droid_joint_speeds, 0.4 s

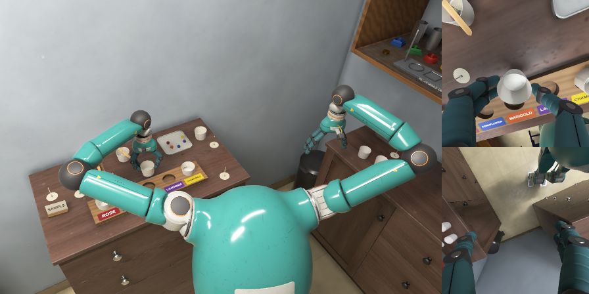R joints 55 132 -3 120 -40 98 126, 283 -336 209, 0 0 -100, 0 100 0, 126, tips 0 -75 146, 12 74 147, -12 74 147. L joints 128 101 -95 121 -70 89 -47, 393 336 75, 1 0 -100, -3 -100 0, 49, tips 0 33 146, 12 -33 147, -12 -33 147. Torso joints 431. Base. Camera -595 227 1099, 71 -13 -69, -15 -99 4

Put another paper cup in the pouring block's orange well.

[-0.01, 0.00, 0.01, 0.00, 0.00, 0.00, 0.00, 0.00, 0.000, 0.000, 0.000, 0.000, 0.000, 0.000, 0.000, 0.000, 0.000, 0.01, 0.38, 0.14, 0.48, 0.08, 0.08, 0.14, 0.63, 0.000, 0.000, 0.000, 0.000, 0.000, 0.000, 0.000, 0.000, 0.000, 0.000, 0.000, 0.000, 0.000]
